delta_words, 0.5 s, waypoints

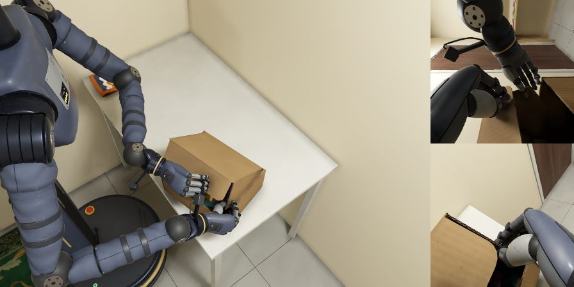R 48 988 482, 27 49 83, 89 19 -40, 0, tips 16 37 125, 20 51 125, 4 52 125, -13 61 121, -27 51 109. L -40 923 503, 80 56 20, -41 28 87, 0, tips 14 -50 122, 21 -55 126, 3 -51 125, -12 -51 121, -27 -53 110. Base. Camera 1933, 0 81 59, 100 0 0

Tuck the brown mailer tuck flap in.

R down 2 tipaway 0t502511496i500496498m500495497r500500500l492501500 L right 10 down 10 away 12 tipaway 6 tipright 5t501504501i500502499m501503500r500504500l500504500 B500500500
